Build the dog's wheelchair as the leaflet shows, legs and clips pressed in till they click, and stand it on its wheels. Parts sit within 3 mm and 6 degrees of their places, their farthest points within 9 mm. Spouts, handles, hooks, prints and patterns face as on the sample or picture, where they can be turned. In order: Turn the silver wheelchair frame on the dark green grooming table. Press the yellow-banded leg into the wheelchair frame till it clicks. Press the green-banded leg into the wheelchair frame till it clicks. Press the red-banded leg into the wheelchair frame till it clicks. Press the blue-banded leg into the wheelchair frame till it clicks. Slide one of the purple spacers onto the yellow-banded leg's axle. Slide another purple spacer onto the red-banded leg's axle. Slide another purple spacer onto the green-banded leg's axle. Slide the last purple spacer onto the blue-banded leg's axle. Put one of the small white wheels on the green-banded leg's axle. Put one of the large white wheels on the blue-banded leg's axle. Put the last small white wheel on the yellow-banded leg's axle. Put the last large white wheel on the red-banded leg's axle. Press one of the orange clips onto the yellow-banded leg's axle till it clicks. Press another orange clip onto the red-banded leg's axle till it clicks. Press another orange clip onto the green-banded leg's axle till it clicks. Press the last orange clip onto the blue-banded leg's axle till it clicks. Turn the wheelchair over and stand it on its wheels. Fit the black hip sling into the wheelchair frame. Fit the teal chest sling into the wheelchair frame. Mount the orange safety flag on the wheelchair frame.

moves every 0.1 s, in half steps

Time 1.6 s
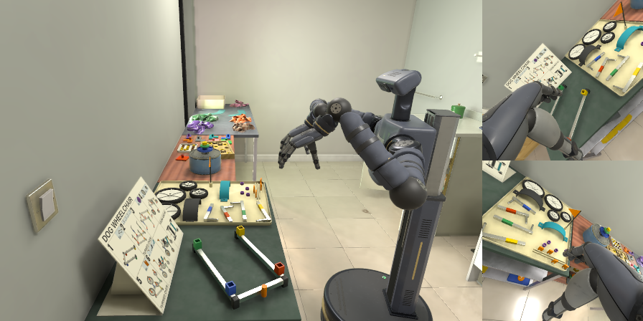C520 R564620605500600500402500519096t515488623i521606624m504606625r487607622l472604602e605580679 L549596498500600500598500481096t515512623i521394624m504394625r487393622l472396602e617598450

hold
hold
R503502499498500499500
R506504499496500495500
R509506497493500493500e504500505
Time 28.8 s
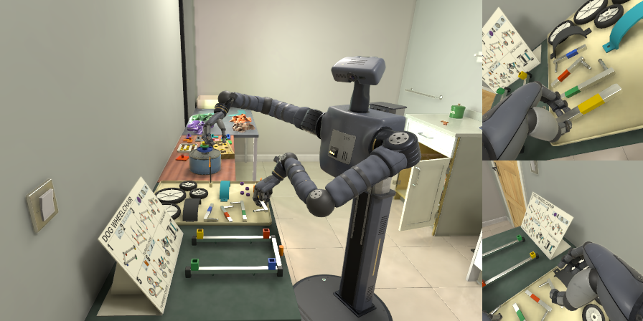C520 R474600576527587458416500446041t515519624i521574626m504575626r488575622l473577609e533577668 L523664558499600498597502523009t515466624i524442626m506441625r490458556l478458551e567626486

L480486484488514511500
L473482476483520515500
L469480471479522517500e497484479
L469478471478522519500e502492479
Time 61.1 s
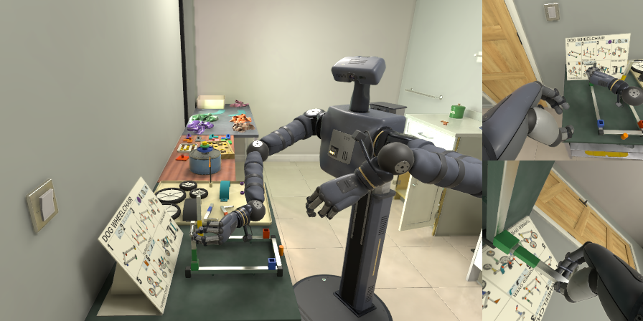C520 R465641460400501495505506400008t513534625i522557625m506556625r490543556l478542551e517606560 L551600429481587546592500538028t515475625i524431626m506432625r490460566l479461559e659580425

R502530501e511532502
R500540500e513538502
R497546501t510547472i497478489m499478487e513536502
R499550502e512532503 L492504497501500498500
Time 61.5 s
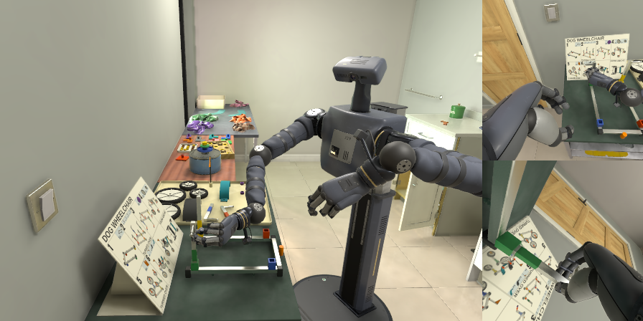C520 R465642460400499495505505400008t510533624i523557625m505556625r490543556l478542551e519611560 L552599430480587546592501538028t515475625i524431626m506432625r490460566l479461559e659580425

R500550500
hold
hold
R500530500506500492500e502514508
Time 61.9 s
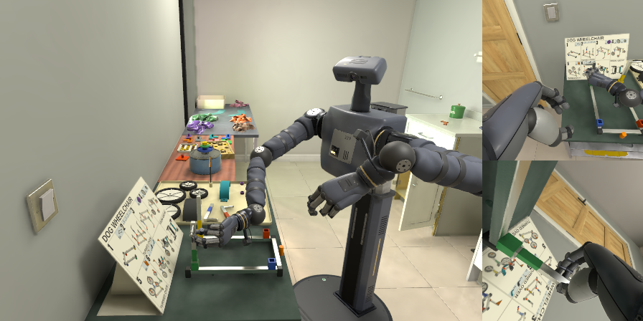C520 R465643460400499495505504400008t508533624i523557625m505556625r490543556l478542551e519613560 L552600430481587546592500538028t515475625i524431626m506432625r490460566l479461559e659580425

R500514500e498514513
R500502500
R500492500
R500490500
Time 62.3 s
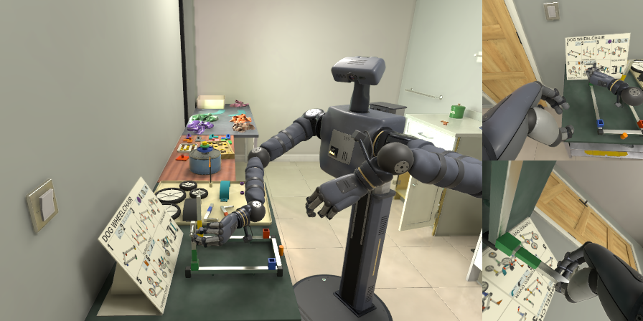C520 R465642460400502495505506400008t511533624i524557625m506556625r490543556l478542551e518614563 L550600429481587546592500538028t515475625i524431626m506432625r490460566l479461559e659580425

hold
hold
hold
hold
R499500502t510547472
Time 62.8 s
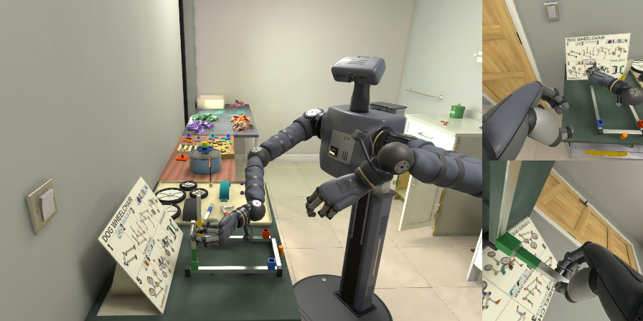C520 R465641460400502495505506400008t511534624i525557625m506556625r490543556l478542551e518613563 L550600429481587546592500538028t515475625i524431626m506432625r490460566l479461559e659580425

R497502501501502498500t507537483i496483493m499483491
Rt502514496i498494498m500494497
R500500500t500499500i500501500m500501500
Rt500498500i500502500m500502500
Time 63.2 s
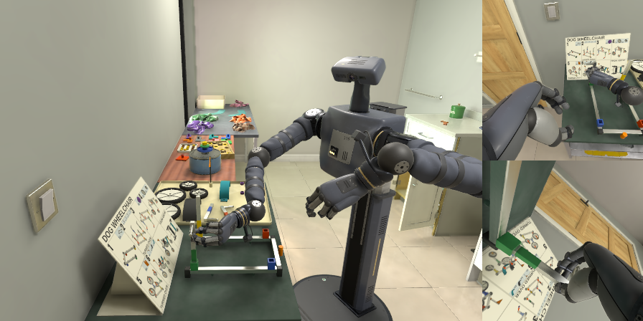C520 R464642460400503496504506400011t511532625i524559626m506557625r490543556l478542551e518613562 L550600429481587546592500538028t515475625i524431626m506432625r490460566l479461559e659580425

Rt500497500i500503500m499503500
Rt500497500i500503500m500503500
R504500501t502491500i500510500m500510500r500498503l500499501
R516500501t503494500i499507500m500508500r500499503l501498505
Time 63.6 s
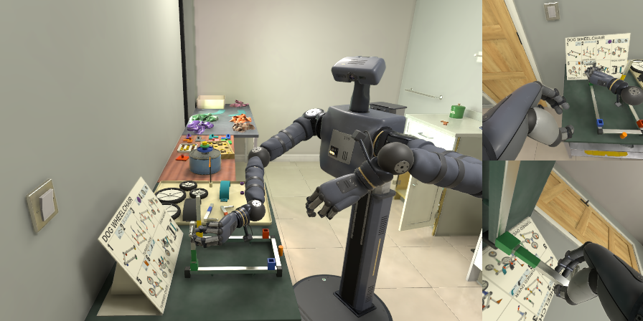C520 R465641460400503496504507400021t511527625i525564626m506563625r490543556l478541551e518613562 L550600429481587546592500538028t515475625i524431626m506432625r490460566l479461559e659580425

R528502502t503500500i499501500m500503500r500498507l500499504
R537502510498502496500r500499504l500499503
R540504520495506494500t502504500l500500502
R528506536490512486500r500500502
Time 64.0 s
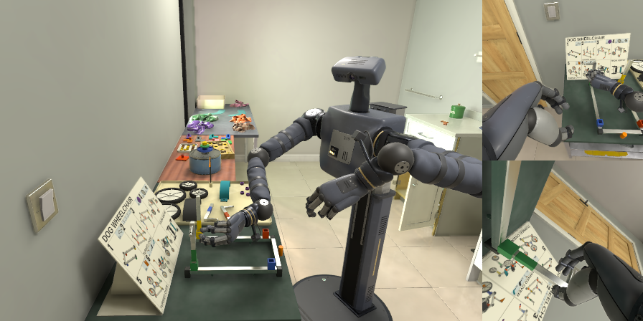C520 R472642462400505498503505400023t514527625i524565626m506566625r490541562l478540556e518615565 L550600429481587546592500538028t515475625i524431626m506432625r490460566l479461559e659580425

R516510552485516480500l501500502
R508512559483520476500r500500502e488516538
R506514562483520476500r500500502l500500502e488514538
R505512564481520475500
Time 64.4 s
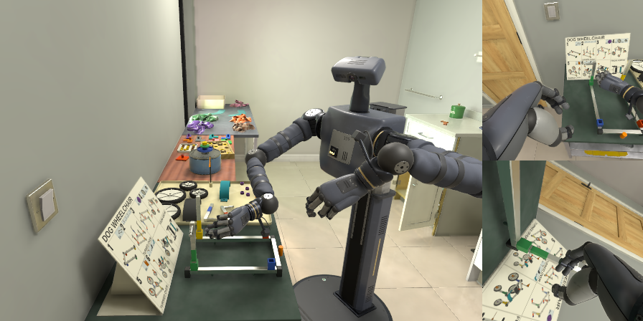C520 R475645475403523509489493401022t515528625i524565626m506566625r490541564l478540558e515619573 L550600429481587546592500538028t515475625i524431626m506432625r490460566l479461559e659580425

R505514564481520475500l500500501
R505512564483522476500r500499501
R505512564483522476500
R503514563482520473500l501499501
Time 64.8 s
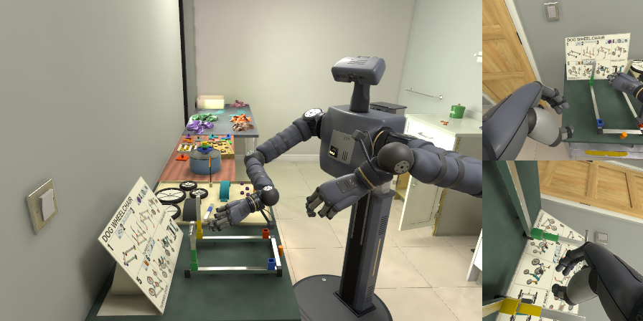C520 R476649490412543519471483406022t515528625i524565626m506566625r490540566l478540559e514624583 L550600429481587546592500538028t515475625i524431626m506432625r490460566l479461559e659580425

R503512563482520473500e497514547
R504512565483520476500e497512547
R504514565483520476500e501514549
R502514564483520476500e503514548
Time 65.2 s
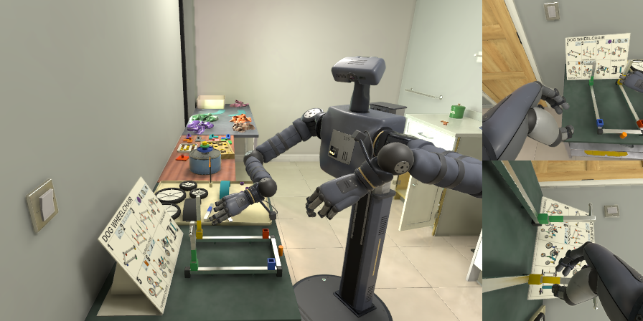C520 R477653505426563524454477414022t515528625i524565626m506566625r490540566l479539560e514627594 L550600429481587546592500538028t515475625i524431626m506432625r490460566l479461559e659580425

R502514564484520474500
R504514565482520473500
R504514565481520475500
R504514565483520476500
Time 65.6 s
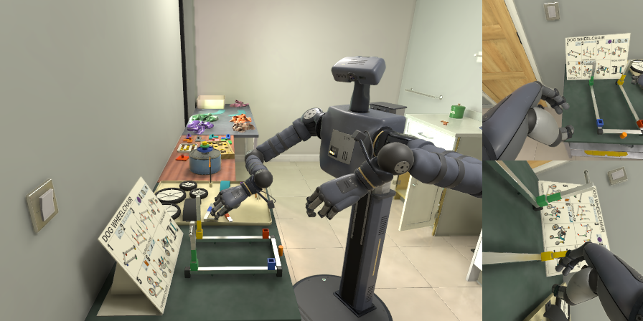C520 R479656519444579523437477426022t515528625i524565626m506566625r490540566l479539560e516631607 L550600429481587546592500538028t515475625i524431626m506432625r490460566l479461559e659580425

R503514567484520474500
R501514566484520474500
R501514566483520476500e510498560
R503516567481520475500e512494564
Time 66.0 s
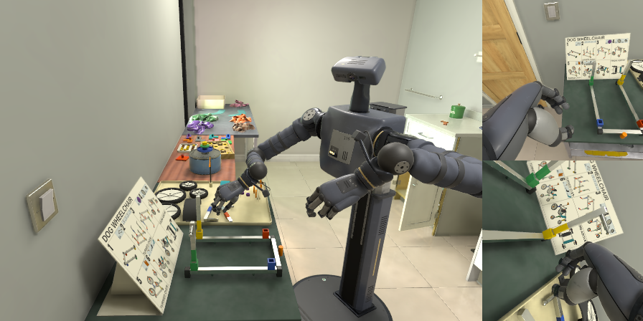C520 R480660534464591519422481440022t515528625i524565626m506566625r490540566l479539560e518632620 L550600429481587546592500538028t515475625i524431626m506432625r490460566l479461559e659580425

R503516567482520473500
R503514567484520474500
R503514567483520476500
R503516567483520476500
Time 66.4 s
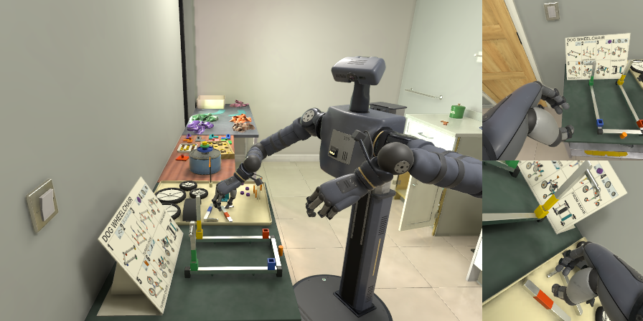C520 R481664549485598509411490455022t515528625i524565626m506566625r490540566l479539560e523630635 L550600429481587546592500538028t515475625i524431626m506432625r490460566l479461559e659580425

R503516563483518476500
R502512547488514482500
R500508532493510488500
R500504514497504493500
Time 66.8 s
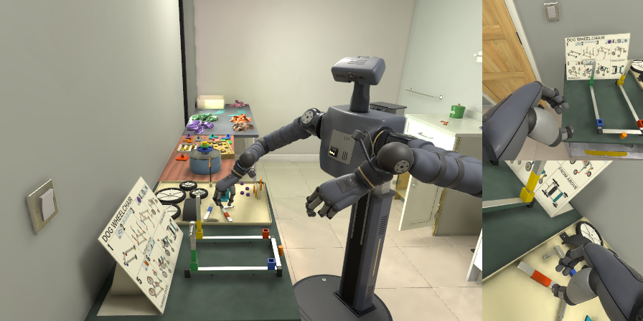C520 R482667559499600500406499466022t515528625i524565626m506566625r490540566l479539560e527627646 L550600429481587546592500538028t515475625i524431626m506432625r490460566l479461559e659580425

hold
R500500500500500500500
hold
R500502500
R500510500
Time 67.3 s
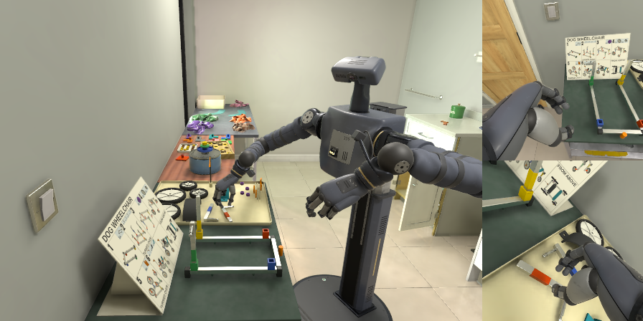C520 R482667559500600500406500466022t515528625i524565626m506566625r490540566l479539560e527627646 L550600429481587546592500538028t515475625i524431626m506432625r490460566l479461559e659580425

R500520500
R500528500
R500532500
R500528500
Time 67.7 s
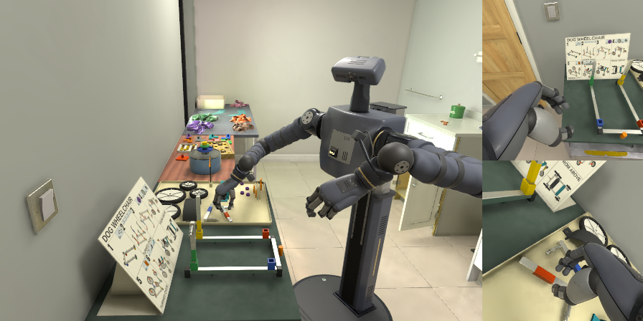C520 R482673559500600500406500466022t515528625i524565626m506566625r490540566l479539560e528629646 L550600429481587546592500538028t515475625i524431626m506432625r490460566l479461559e659580425

R500524500
R500518500
R500514500t500506500i500495500m500496500
Rm500495500
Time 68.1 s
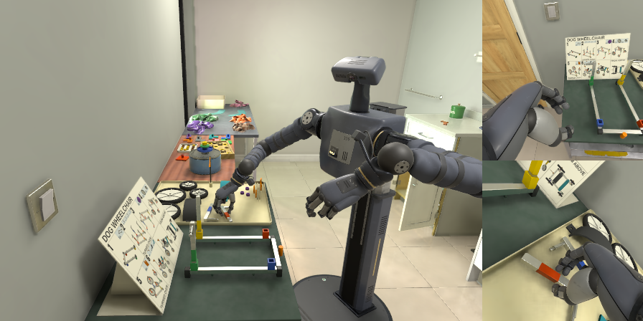C520 R482677559500600500406500466021t515529625i524564626m506565625r490540566l479539560e530630646 L550600429481587546592500538028t515475625i524431626m506432625r490460566l479461559e659580425

Rt500507500i500494500m500495500
Rt500507499i500494500m500495500
Rt500507499i500498500m500495500
Rt500504499i500498499m500499500
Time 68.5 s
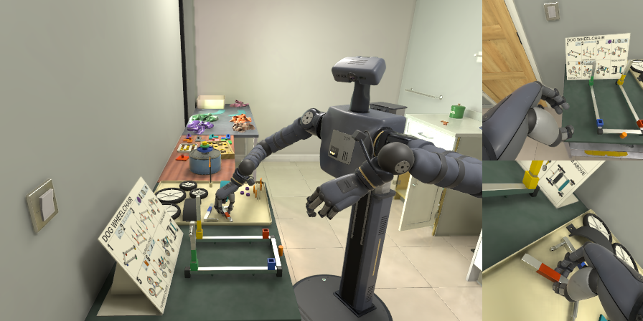C520 R483677559500600500406500466012t515532625i524559626m506559626r490540566l479539560e530630646 L551600429481587546592500538028t515475625i524431626m506432625r490460566l479461559e659580425

Rt501511497i499495498m500497498r500501499l500500499
Rt502519494i498491497m500494496r500500497l501500497
Rt502524491i498488496m500491495
R499498502r500500497l501501497
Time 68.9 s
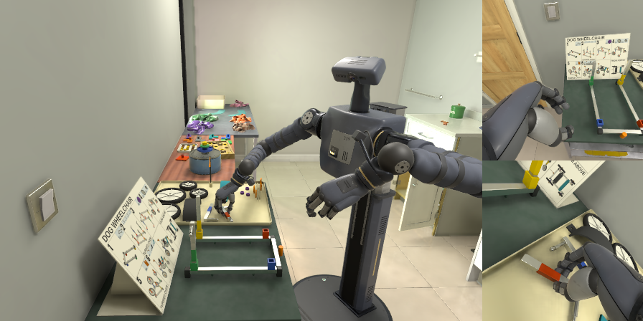C520 R483677559500600500406500466009t515534625i524558626m507559625r490540564l479539557e530630646 L551600429481587546592500538028t515475625i524431626m506432625r490460566l479461559e659580425

R499490502m499491496r500500497l501500497
R500474500t503522492m499490496r500500497e491484503
R500460500r500500497l500500498
R500456500
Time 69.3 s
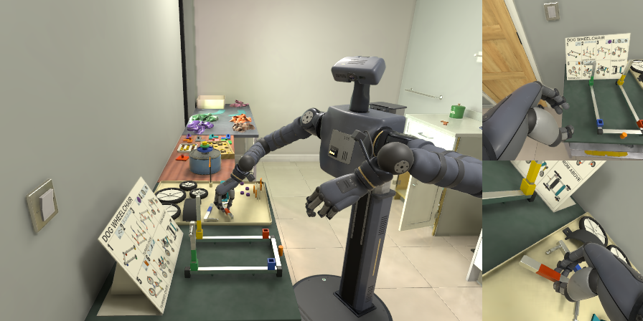C520 R482671559500600500406500466009t514534625i525558626m507559625r490540560l479539554e528627646 L550600429481587546592500538028t515475625i524431626m506432625r490460566l479461559e659580425

R500460500i497489496r500501497l500501498
R500470500
R500482500
R500490500t504522492r500501498l500501499
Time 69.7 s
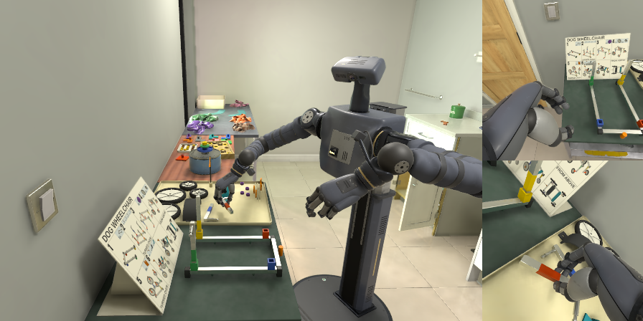C520 R482665559500600500406500466009t514534625i524558626m507559625r490540558l479540552e527626646 L550600429481587546592500538028t515475625i524431626m506432625r490460566l479461559e659580425

hold
hold
Rr499501499l500501499
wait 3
R501502498
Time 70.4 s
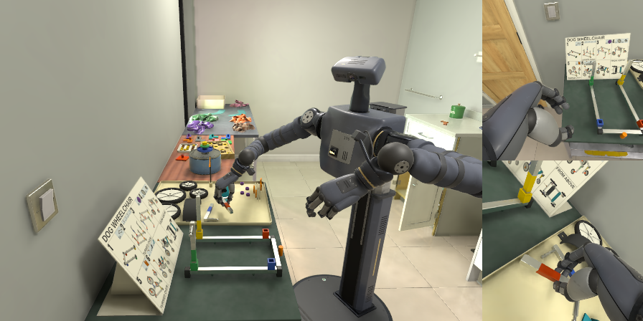C520 R482665559500600500406500466009t515534625i524558626m507559625r490542556l478542551e526625646 L550600429481587546592500538028t515475625i524431626m506432625r490460566l479461559e659580425

hold
hold
hold
R502496497502496504500
R506494492506492509500
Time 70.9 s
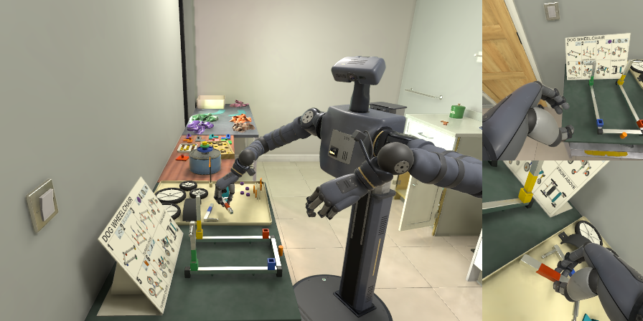C520 R483665559499600501406499465009t515534625i524558626m507559625r490542556l478542551e526626646 L550600429481587546592500538028t515475625i524431626m506432625r490460566l479461559e659580425

R513494485509486516500
R516492480513482521500
R517490475515480525500
R519490472516478526500
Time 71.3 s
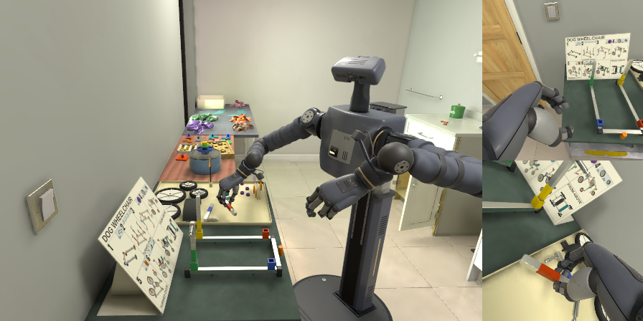C520 R485663555483598509413489453009t515534625i524558626m507559625r490542556l478542551e525627643 L550600429481587546592500538028t515475625i524431626m506432625r490460566l479461559e659580425

R520490470516478526500
R519490469515480525500
R520490467515480525500
R521490466514478526500
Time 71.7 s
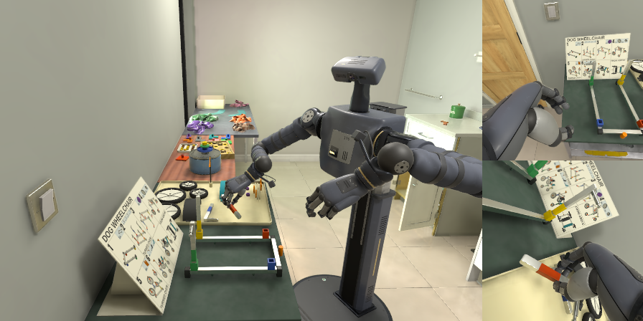C520 R489661548463591516425480437009t515534625i524558626m507559625r490542556l478542551e524630637 L550600429481587546592500538028t515475625i524431626m506432625r490460566l479461559e659580425

R523490467515478527500
R523490467516480526500
R522488464515480525500
R522486464515480525500e491506467
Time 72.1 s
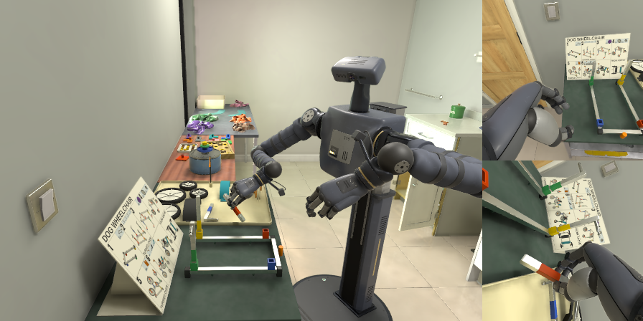C520 R493658541442580518441474424009t515534625i524558626m507559625r490542556l478542551e523633630 L550600429481587546592500538028t515475625i524431626m506432625r490460566l479461559e659580425

R525484464516482526500e488504465
R525484464515482527500
R525482464515482527500
R528478463518482527500
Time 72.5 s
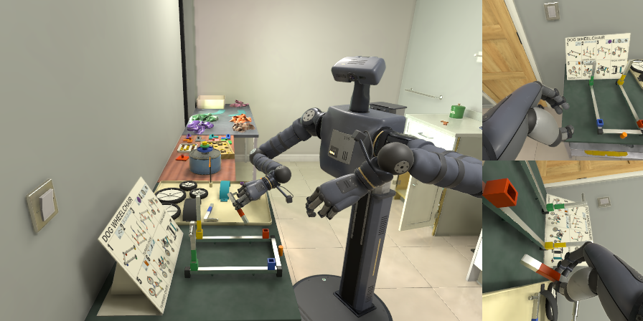C520 R498654533425564518458474413009t515534625i524558626m507559625r490542556l478542551e521635623 L550600429481587546592500538028t515475625i524431626m506432625r490460566l479461559e659580425

R530474463518482527500
R533476462515482527500
R536476462515484527500
R538474463517484528500e492498451
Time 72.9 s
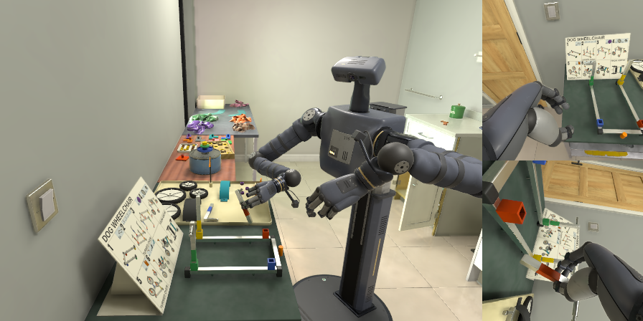C520 R505647524411544514475479406009t515534625i524558626m507559625r490542556l478542551e520636613 L550600429481587546592500538028t515475625i524431626m506432625r490460566l479461559e659580425

R541474461517484528500e491496450
R546476461515484527500e496500449
R551478460515484527500e499500448
R553480461514484529500
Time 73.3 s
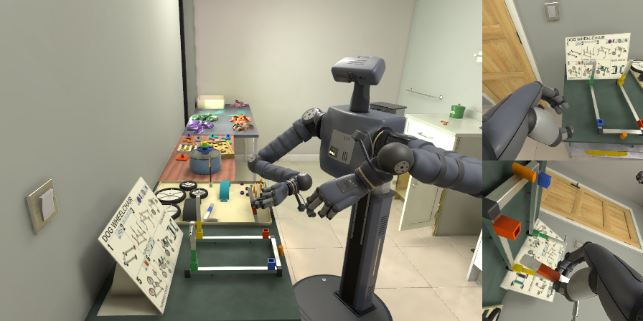C520 R515641515403522506491487401009t515534625i524558626m507559625r490542556l478542551e519635602 L550600429481587546592500538028t515475625i524431626m506432625r490460566l479461559e659580425

R554482464512484528500
R551490467512486525500
R537508477509490516500
R520524489504494508500
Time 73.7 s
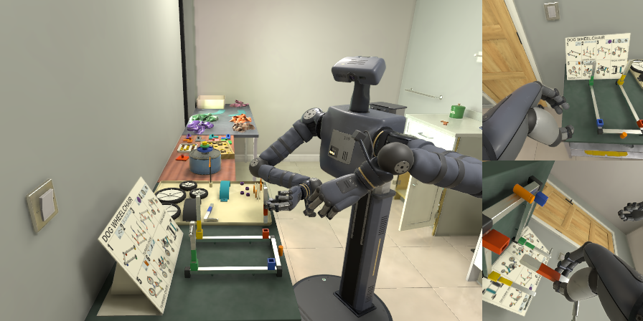C520 R525639507400504497503495400009t515534625i524558626m507559625r490542556l478542551e521637593 L550600429481587546592500538028t515475625i524431626m506432625r490460566l479461559e659580425

R507528497
R500526500e502504501
R499516502
hold
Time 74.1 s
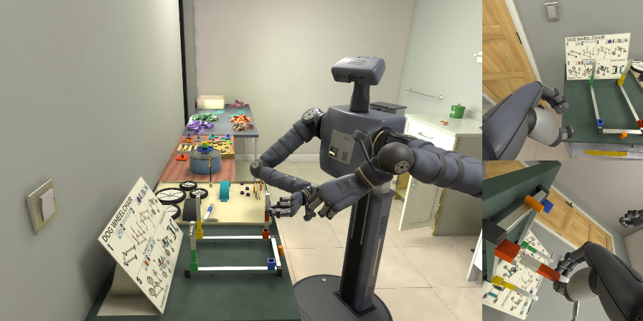C520 R526644507400502496504495400009t515534625i524558626m507559625r490542556l478542551e522638593 L550600429481587546592500538028t515475625i524431626m506432625r490460566l479461559e659580425

hold
Rt505522492m499490495r500501500
hold
R499502502502500501500
